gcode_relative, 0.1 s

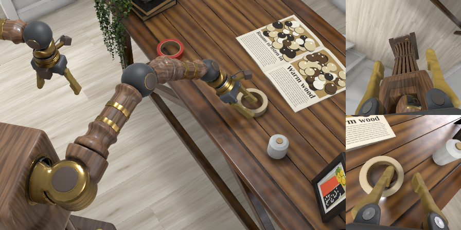R 549 -615 53, -2 -70 -71, -100 3 1, 45. L 359 -62 265, 0 0 -100, 0 -100 0, 100. Camera -344 -619 1280, 54 17 -82, 23 -97 -5

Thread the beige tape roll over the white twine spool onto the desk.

T1 G91 G1 X-0.1 Y0.1 Z-5.2
T2 G91 G1 X-0.4 Y-0.6 Z0.3
